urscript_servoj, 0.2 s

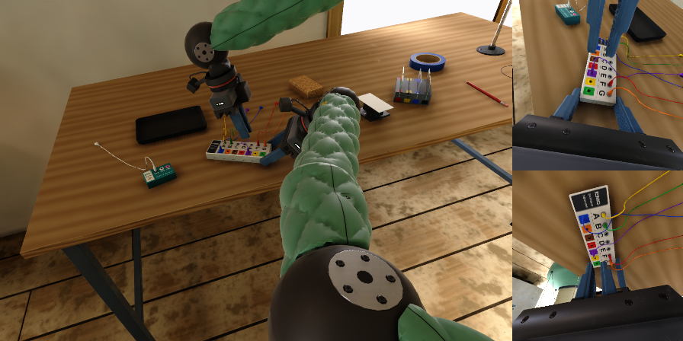R joints -55 141 35 80 127 -84 12, 846 -448 83, -28 -4 -96, 14 -99 0, 13. L joints 93 -21 -103 66 48 -83 100, 796 -465 15, 76 6 -65, 8 -100 0, 60. Torso joints 446. Camera 582 124 500, 30 -69 -65, -94 -33 -8
servoj([-0.9578, 2.4527, 0.6159, 1.3898, 2.2152, -1.4616, 0.2040]) # right
rq_move(226) # right
servoj([1.6228, -0.3679, -1.7914, 1.1591, 0.8329, -1.4526, 1.7398]) # left
rq_move(116) # left
set_torso([0.446])

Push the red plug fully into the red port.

servoj([-0.9973, 2.4707, 0.6089, 1.3116, 2.2350, -1.5365, 0.1501]) # right
servoj([1.6163, -0.3667, -1.7881, 1.1537, 0.8387, -1.4489, 1.7326]) # left
rq_move(148) # left
